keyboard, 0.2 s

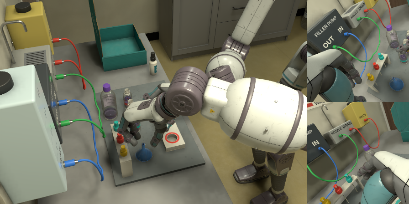R -13 755 754, -59 53 -61, -72 -1 70, 102, tips 21 -2 153, 29 119 157, 6 121 155. L -36 673 587, 0 100 0, 94 0 -35, 32, tips 22 -32 153, 30 -84 155, 6 -84 155. Base. Camera 901, -1 67 74, 100 2 0

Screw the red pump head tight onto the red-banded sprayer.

R> a1 f8 w36 x15 thumb 0 6 1 index 0 -2 0 middle 0 -6 1 L> a21 f17 w27 q8
